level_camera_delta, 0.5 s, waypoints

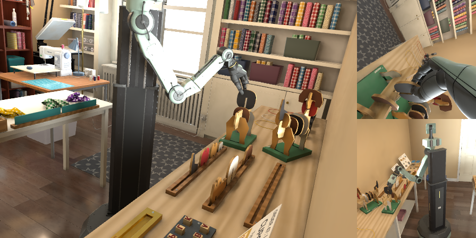R 413 323 1637, 45 86 -23, 46 -1 89, 3, tips 20 44 148, 30 66 150, 8 66 150, -13 51 67. Base. Camera 632, 3 31 95, 99 -11 0

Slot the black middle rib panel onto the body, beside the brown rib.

R500542500500500500497t503524491i498488495m499488494r500500500 B500500500
